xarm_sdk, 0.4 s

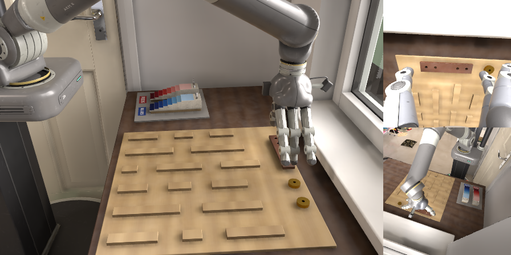R 743 -89 64, -1 -1 -100, 9 -100 1, 152, tips 0 -93 176, 30 122 159, 0 90 178, -30 124 157. Camera 549 -877 548, -5 86 -50, 100 4 -2
arm.set_servo_cartesian([743.3, -89.1, 64.4, 179.4, 0.4, 5.0])
arm.set_gripper_position(850)
arm.move_thumb(0.0, -92.8, 175.7)
arm.move_index(30.3, 122.4, 159.1)
arm.move_middle(0.0, 90.0, 178.3)
arm.move_ring(-30.3, 124.4, 157.2)

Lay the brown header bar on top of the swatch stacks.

arm.set_servo_cartesian([743.4, -89.5, 56.3, 179.3, 0.3, 5.0])
arm.move_thumb(0.0, -93.1, 176.2)
arm.move_index(30.3, 125.6, 156.0)
arm.move_middle(0.0, 90.3, 178.1)
arm.move_ring(-30.3, 124.8, 157.2)
